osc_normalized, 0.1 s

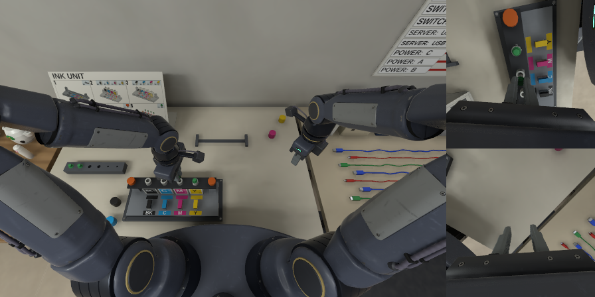R 375 -246 972, 0 0 -100, 68 -73 0, 35. L 328 149 938, 0 0 -100, -97 25 0, 10. Base. Head 0 57. Camera 42 0 1546, 54 0 -84, 0 -100 0

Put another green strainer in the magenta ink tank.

[0.000, 0.000, 0.000, 0.000, 0.000, 0.000, 0.36, 0.000, 0.000, -0.013, 0.000, 0.000, 0.000, 1.00, 0.000, 0.000, 0.000, 0.000, 0.000]
